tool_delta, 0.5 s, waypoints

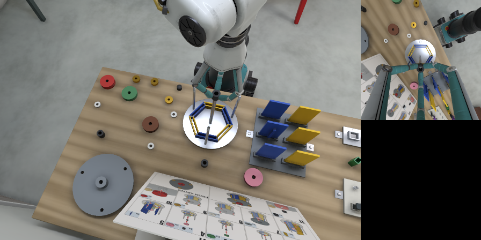R 77 540 318, 0 100 0, 96 0 26, 17, tips 0 -15 199, 13 7 199, -13 7 199. Camera 738, -3 91 41, 100 3 0

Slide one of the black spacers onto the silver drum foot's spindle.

R500500585500500500485t500506498i493495497m507495497
